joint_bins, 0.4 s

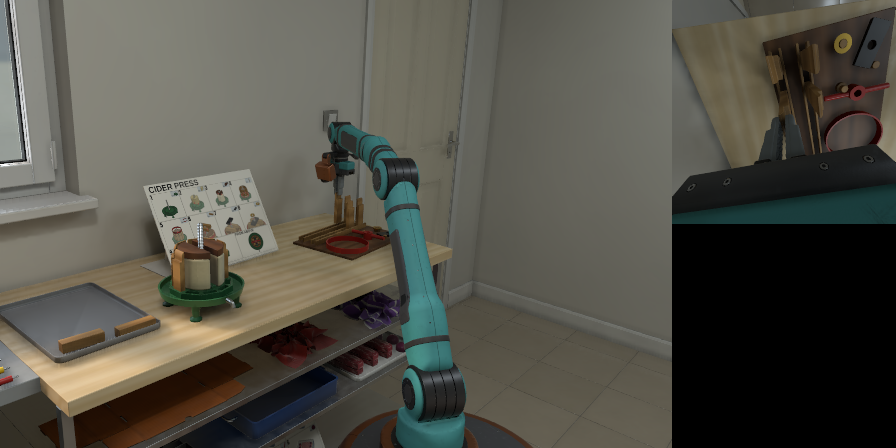R joints 26 31 58 0 91 -127, 865 -389 158, 0 0 -100, -98 -20 0, 6. Base. Camera -733 1117 671, 70 -66 -28, -68 -74 4

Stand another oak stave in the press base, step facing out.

117 99 161 128 123 139 15 128 128 128
